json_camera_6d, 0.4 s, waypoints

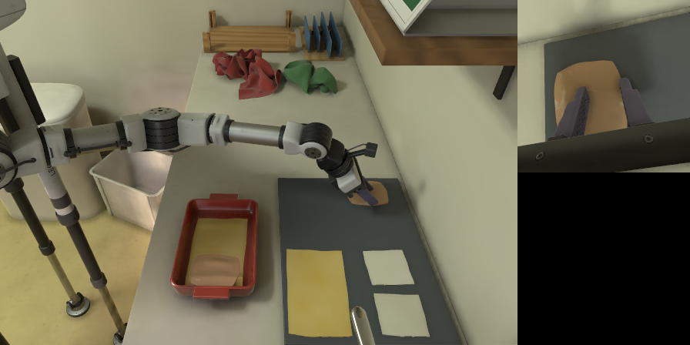R 276 53 1017, 67 55 50, 3 64 -76, 37. Base. Camera 1604, 0 -76 -65
{"arm": {"position": [0.276, 0.053, 1.017], "rotation": [0.741, -0.528, -0.415, 0.033, 0.645, -0.764], "gripper": 0.037}, "base": [0.000, 0.000, 0.000]}

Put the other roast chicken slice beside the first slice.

{"arm": {"position": [0.276, 0.057, 1.020], "rotation": [0.744, -0.524, -0.414, 0.031, 0.646, -0.763], "gripper": 0.018}, "base": [0.000, 0.000, 0.000]}
